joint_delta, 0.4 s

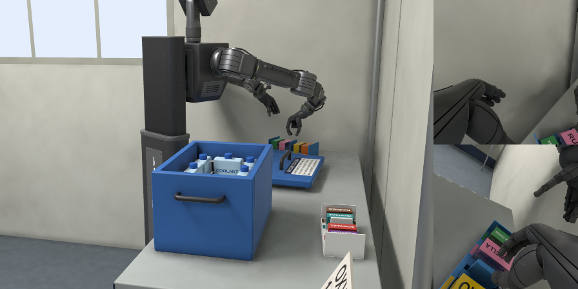R joints 71 35 -90 63 120 -68 -81, 536 -160 105, -10 -1 -99, -14 99 0, 21, tips 13 22 105, 20 56 105, 5 56 105, -8 34 56, -18 33 50. L joints 79 23 -98 101 35 -70 115, 552 -20 183, 10 -34 -93, -96 -28 0, 81, tips 13 11 103, 18 -90 104, 3 -90 105, -10 -90 102, -24 -88 86. Torso joints 701. Base. Camera -1266 -1551 580, 66 71 -23, 73 -68 0

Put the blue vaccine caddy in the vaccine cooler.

R468476506451497508464495t500506499i500497500m500498500r500501500l500501500 L500500500499500501500500t500499500i500500500m500499500r500500500l500500500 B500500500
